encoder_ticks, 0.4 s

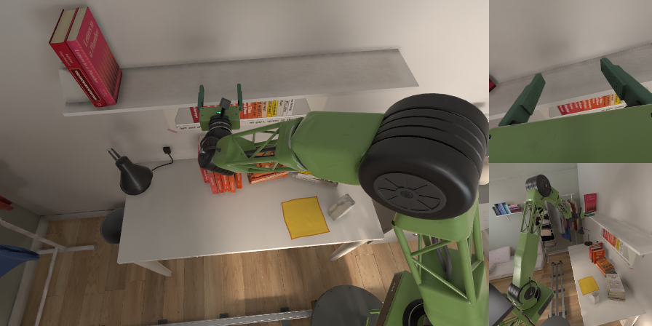R joints -2 31 105 -116 67 -38, 950 -168 1490, 59 -80 0, -80 -59 0, 104. Torso joints 845. Base. Camera 538 287 2093, 29 -41 -87, -83 -56 -2
2025,2403,3247,723,2811,1613,104,845,0,0,2048

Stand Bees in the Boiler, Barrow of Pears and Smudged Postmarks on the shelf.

2024,2402,3247,724,2812,1612,104,845,-12,-9,2046
